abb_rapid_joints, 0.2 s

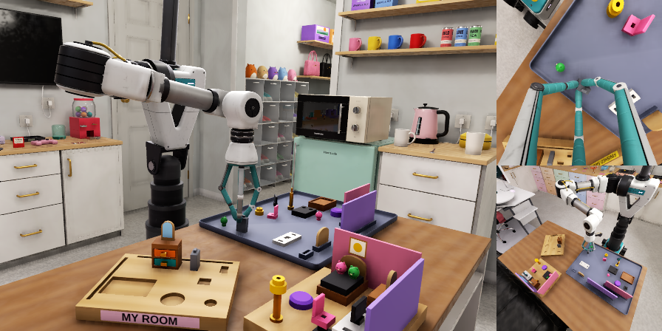R joints 100 47 -105 129 85 -79 69, 487 -131 43, -1 0 -100, 97 23 -1, 9, tips 0 -8 198, 11 5 199, -12 5 198. Torso joints 267. Base. Camera 1124 -841 374, -64 74 -20, 75 66 3
MoveAbsJ [100.3,46.5,-104.7,128.6,84.9,-79.2,68.8], vmax, fine, tool0;
g_MoveTo 9.1;
Set_thumb [0.0,-7.9,198.0];
Set_index [10.7,5.0,198.8];
Set_middle [-12.0,5.3,198.4];
Set_torso [266.9];
Set_base [0.0,0.0,0.0];

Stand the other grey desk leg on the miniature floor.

MoveAbsJ [102.1,47.1,-104.3,128.8,86.8,-79.7,70.1], vmax, fine, tool0;
g_MoveTo 0.0;
Set_thumb [0.0,-4.5,197.0];
Set_index [0.9,0.5,195.2];
Set_middle [-1.9,2.4,195.4];
Set_base [0.0,-0.2,0.0];
